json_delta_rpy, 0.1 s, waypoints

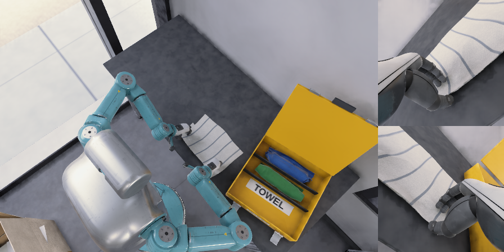R 432 -109 26, 0 0 -100, 100 2 0, 31, tips 15 24 124, 21 70 125, 5 69 125. L 433 125 26, 0 1 -100, -100 4 0, 31, tips 15 -24 124, 21 -70 125, 4 -70 125. Base. Camera 191 -317 1339, 21 33 -92, 78 -62 -4

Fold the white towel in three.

{"right": {"position": {"x": -0.1, "y": -0.3, "z": 4.0}, "rotation": {"roll": 0.1, "pitch": -0.2, "yaw": 0.4}, "grip": 0.40, "thumb": {"thumb_x": 0.0, "thumb_y": -4.5, "thumb_z": 0.5}, "index": {"index_x": 0.0, "index_y": 4.1, "index_z": 0.0}, "middle": {"middle_x": 0.0, "middle_y": 5.0, "middle_z": 0.0}}, "left": {"position": {"x": -0.1, "y": 0.1, "z": 3.9}, "rotation": {"roll": -0.6, "pitch": 0.4, "yaw": 0.2}, "grip": 0.39, "thumb": {"thumb_x": 0.1, "thumb_y": 4.0, "thumb_z": -0.1}, "index": {"index_x": 0.0, "index_y": -4.4, "index_z": 0.0}, "middle": {"middle_x": 0.1, "middle_y": -4.4, "middle_z": -0.9}}, "base": {"forward": 0.0, "left": 0.5, "turn_left": 0.0}}
